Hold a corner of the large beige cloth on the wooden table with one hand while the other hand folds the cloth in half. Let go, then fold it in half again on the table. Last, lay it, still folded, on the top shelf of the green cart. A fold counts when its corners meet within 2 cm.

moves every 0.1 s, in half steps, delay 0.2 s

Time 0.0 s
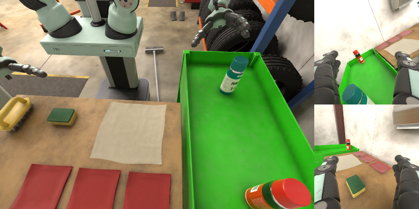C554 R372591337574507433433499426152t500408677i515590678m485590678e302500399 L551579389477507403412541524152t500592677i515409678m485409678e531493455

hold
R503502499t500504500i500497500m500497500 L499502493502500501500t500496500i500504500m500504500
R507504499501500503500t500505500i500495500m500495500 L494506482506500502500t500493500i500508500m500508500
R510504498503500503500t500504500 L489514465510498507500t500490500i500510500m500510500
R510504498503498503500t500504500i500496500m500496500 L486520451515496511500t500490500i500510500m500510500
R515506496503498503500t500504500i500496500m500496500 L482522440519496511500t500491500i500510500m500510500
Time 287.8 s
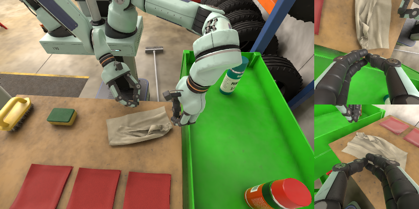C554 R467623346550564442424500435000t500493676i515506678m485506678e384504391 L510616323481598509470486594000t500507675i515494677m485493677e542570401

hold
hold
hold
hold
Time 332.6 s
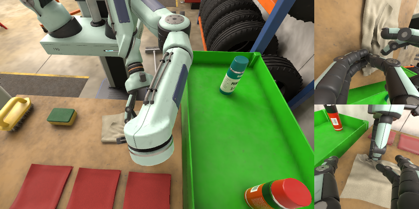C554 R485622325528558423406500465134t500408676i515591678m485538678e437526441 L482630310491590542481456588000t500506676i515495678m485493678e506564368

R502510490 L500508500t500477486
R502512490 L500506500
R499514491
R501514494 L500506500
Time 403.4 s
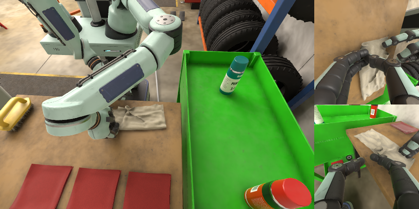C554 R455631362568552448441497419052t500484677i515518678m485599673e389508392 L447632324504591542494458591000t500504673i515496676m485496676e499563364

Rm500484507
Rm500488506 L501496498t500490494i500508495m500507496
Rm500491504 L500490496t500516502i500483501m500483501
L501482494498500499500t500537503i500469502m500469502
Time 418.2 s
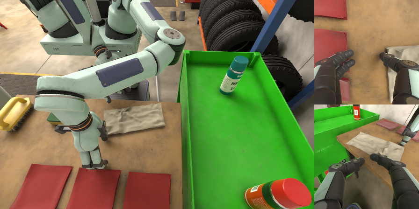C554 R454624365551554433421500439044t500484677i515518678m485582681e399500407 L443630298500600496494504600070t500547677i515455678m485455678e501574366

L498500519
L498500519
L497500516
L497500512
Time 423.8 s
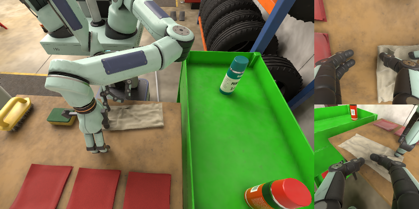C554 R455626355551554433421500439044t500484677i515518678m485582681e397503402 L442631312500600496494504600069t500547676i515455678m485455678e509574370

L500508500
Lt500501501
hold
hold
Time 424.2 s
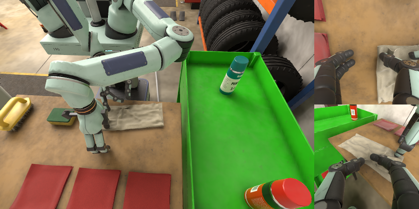C554 R455626355551554433421500439044t500484677i515518678m485582681e397503402 L442631312500600497494503600069t500547676i515455678m485455678e509574370

R500502500
R500506500 Lt500501501
R500510500
R498512499
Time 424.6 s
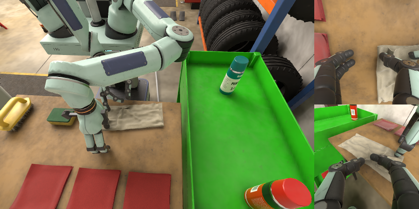C554 R455626355551554433421500439044t500484677i515518678m485582681e397503402 L442631312500600497494503600069t500547676i515455678m485455678e509574370

R498512499
R498510499 Lt500502501
R499506502
R500502504
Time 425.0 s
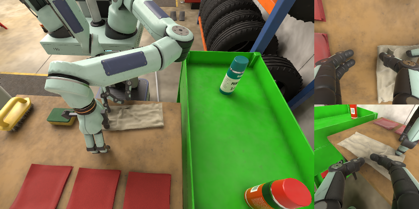C554 R455629355551554433421500439044t500484677i515518678m485582681e398505401 L442631312500600497494503600069t500547677i515455678m485455678e509574370

R501500509
R500500511
R499500513 Lt500502500
R497502512
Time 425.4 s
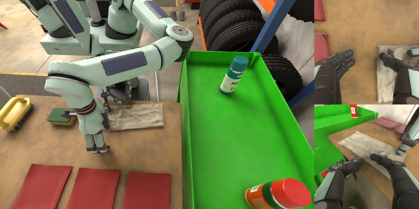C554 R455629356551554433421499439044t500484677i515518678m485582681e398505401 L442631312500600497494503600069t500547677i515455678m485455678e509574370

R499502513
R499500513
R500500511
hold
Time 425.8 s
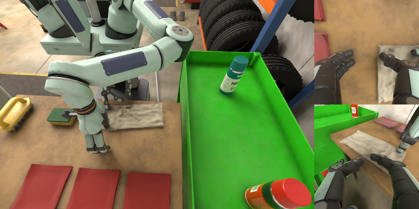C554 R454630359551554433421499439044t500484677i515518678m485583681e399505402 L442631312500600497494503600070t500547676i515455678m485455678e509574370

hold
hold
R500496500 L500502500
R499488502 L500496500
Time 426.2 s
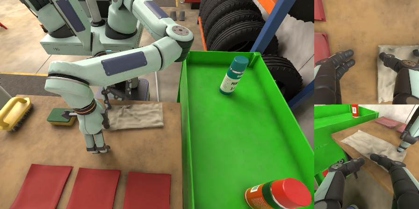C554 R454629360551554433421499439044t500484677i515518678m485583681e399505402 L442631312500600497494503600070t500547676i515455678m485455678e509574370

R501480503 L499486502
R505474509500498500500 L500474504
R518474523500496500500 L501472513t500499500
R533478536499496497500e517482531 L501478524e513484506
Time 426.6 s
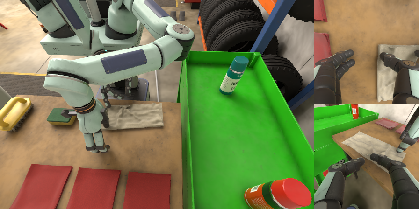C554 R454627360551554433421500439044t500484677i515518678m485582681e398503403 L442630312500600496494504600071t500548677i515455678m485455678e509573370

R547484542499494497500e530492537 L501486538e519488511
R559488540498494499500e534498537 L502490546e522488514
R574494525e538504534 L500496550e524488515
R587498509e540512533 L499500552e522492514
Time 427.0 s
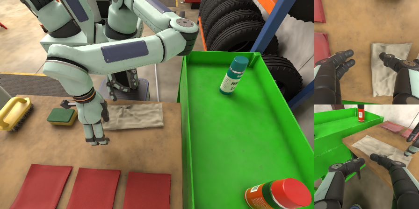C554 R461623367554554435423500437044t500484677i515518678m485582681e401499409 L442625316500600495494505600070t500548677i515455678m485455678e512569372

R595500497e542518529 L501506548e520498513
R593500492e540522524 L501512544e517502512
R583506483e535526515 L499516532e511508509
R571512476500498500500e530532506 L499520522e507514505
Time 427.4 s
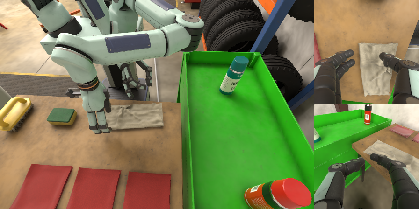C554 R478622370554553435424500436044t500484677i515518678m485582681e409502416 L442625327500600495494505600070t500548677i515455678m485455678e517567375

R559514469 L500524511e501518503
R549514467 L498524504e501520503
R535512474 L499518502e499516502
R521508481 L499512502
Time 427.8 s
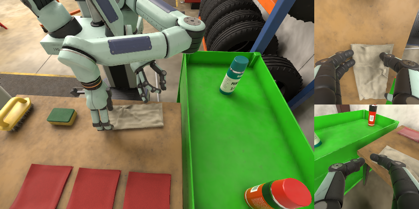C554 R496624364555553435424499435044t500484677i515518678m485582681e416508419 L442630332500600496494504600070t500548677i515455678m485455678e519570377

R508504491
hold
R500500500
hold
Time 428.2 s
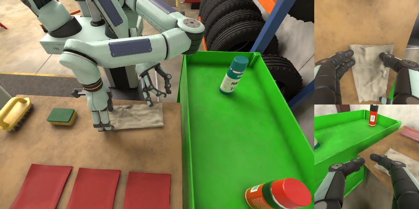C554 R500626361555553435424499435044t500484677i515518678m485582681e419512417 L442631333500600497494503600069t500546676i515455678m485455678e519572377

R500500500
R500504500
R500506500
R500510500
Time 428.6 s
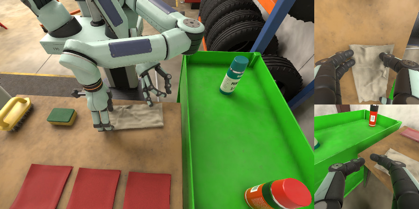C554 R500626361555553435424500435044t500484677i515518678m485582681e419512417 L441631333500600497494503600069t500546676i515455678m485455678e519572377

R502514501 Lt500502500
R502516501
R502512501
R503506499
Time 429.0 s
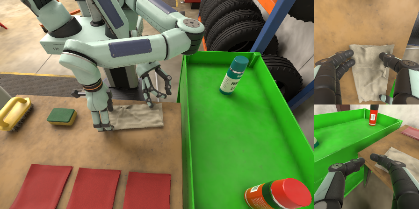C554 R500628361555553435424499435044t500484677i515518678m485582681e420514417 L442631333500600497494503600069t500547676i515455678m485455678e519572377

R504502500 Lt500501501
R508500501
R513500501
R514502502 Lt500502501
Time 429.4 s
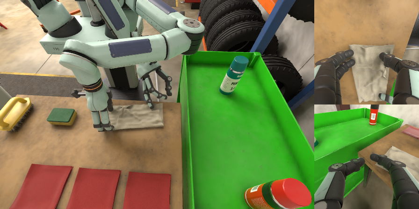C554 R501630361555553435424499435044t500484677i515518678m485583681e420515417 L441631333500600497494503600069t500547676i515455678m485455678e519572377

R513502501
R513500501
R515500500501500498500 Lt500502501
R515500500
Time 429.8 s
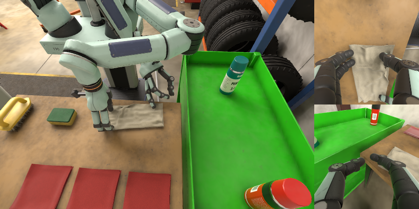C554 R504630362555553435424499435044t500484677i515518678m485584681e422516418 L442631333500600497494503600069t500547676i515455678m485455678e519572377

R514500502
R513500501
R513500501
R509500499
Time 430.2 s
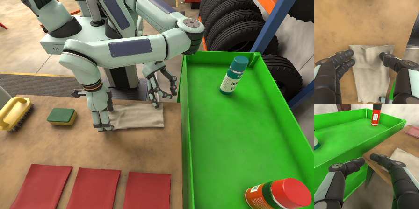C554 R507630362555553435424500435044t500484677i515518678m485584680e423517419 L442631333500600497494503600069t500547677i515455678m485455678e519571377

R506500501
Lt500503501
hold
hold
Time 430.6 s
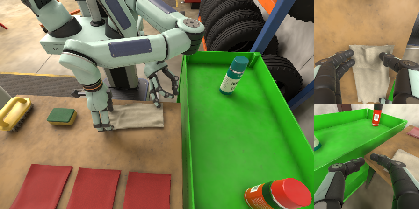C554 R508629362555553435424500435044t500484677i515518678m485584681e424518420 L442631333500600497494503600069t500547677i515455678m485455678e519571377

R501498498t500477500i500519500m500448496
R501494498t500473500i500522500m500446494 Lt500503500
R500490500t500475499i500522499m500457490
R499484502t500484499i500516499m500497496
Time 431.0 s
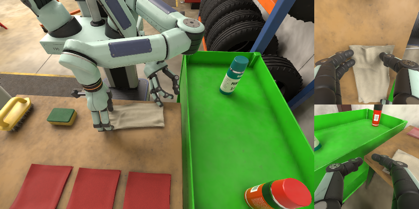C554 R508629362555553435424500435047t500472677i515528679m485555682e424518420 L442631333500600497494503600070t500547677i515455678m485455678e519571377

R494478504t500488500i500513500m500516503
R486476507t500489500i500512500m500522504
R472476514t500489500i500511500m500519502
R461474520t500489500i500511500m500515500 Lt500502501
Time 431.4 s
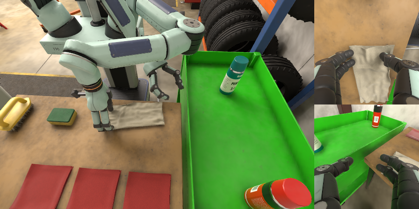C554 R508626363555553435424500435069t500451677i515547678m485539676e423515421 L442631333500600497494503600070t500547677i515455678m485455678e519572377

R455472524500502500500t500489500i500511500m500513500
R450472524504504502500t500489500i500511500m500512500
R449476522507508505500t500489500i500511500m500511500
R448478515511514509500t500487500i500511500m500511500
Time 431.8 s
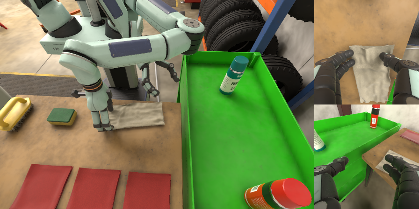C554 R500621367555553435424500435101t500437677i515561678m485561678e418507422 L441631333500600497494503600070t500547677i515455678m485455678e519572377

R449480508515518511500t500489500i500511500m500511500 Lt500502500
R452482506517520512500i500511500m500511500
R462488503513516510500t500494501i500511500m500511500
R477492503508510508500t500490500i500511500m500511500e498484534
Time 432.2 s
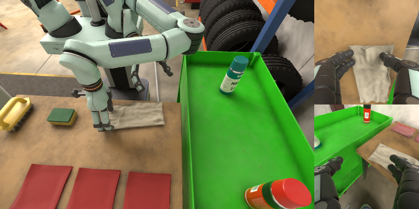C554 R489616370547560435419501442131t500422677i515575679m485575678e413498427 L441631333500600497494503600070t500547677i515455678m485455678e519572377

R489496500505506504500t500493501
Rt500494499
Rt500497499i500501500
hold
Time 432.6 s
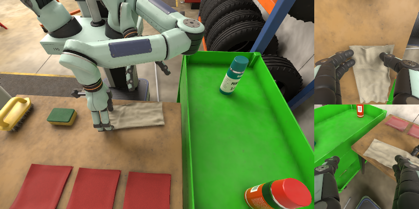C554 R483614371538567436414500449152t500411677i515590678m485590678e411493432 L441631333500600497494503600070t500547676i515455678m485455678e519572377

hold
Rt500499500 L500504500t500501501
L500498500
L500490500
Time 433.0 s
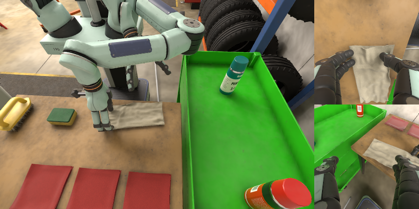C554 R483614371538567436414500449152t500408676i515591678m485590678e411493433 L441631333500600497494503600070t500547676i515455678m485455678e519572377

L503482497
R499500502 L515476489t500499500
L529474482e515490511
L543478475e520492515
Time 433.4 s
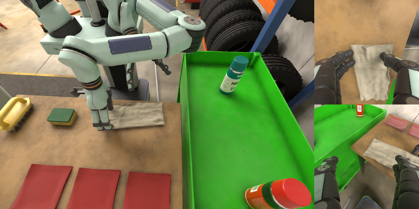C554 R483614371538567436414500449152t500408676i515591678m485590678e411493433 L442629332500600496494504600071t500548677i515455678m485455678e520570377

L553484468e518494514
L560490462e521504518
L565498460e517514516
L566506459e515518515
